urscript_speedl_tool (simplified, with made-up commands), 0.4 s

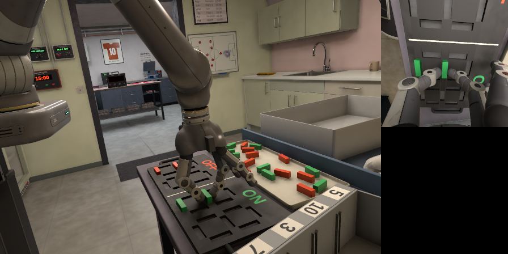R 4 297 539, 2 100 1, 93 -3 38, 13, tips 0 -19 176, 30 110 168, 0 17 178, -30 111 168. Camera 337, -3 24 97, 99 11 0

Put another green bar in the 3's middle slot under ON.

speedl(in_tool([0.013, 0.004, -0.045, -0.02, -0.01, 0.00]), a=5)
rq_move(226)
set_thumb([0.000, -0.003, 0.000])
set_index([0.000, 0.025, -0.018])
set_middle([0.000, 0.002, 0.000])
set_ring([0.000, 0.024, -0.019])
